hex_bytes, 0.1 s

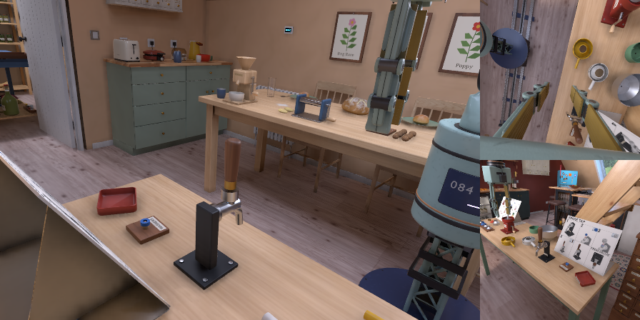R 237 96 477, 2 100 -1, -61 1 -79, 60. Camera 421, 3 37 93, 100 -7 0

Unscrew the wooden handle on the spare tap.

74B8887F081780E9BCA85
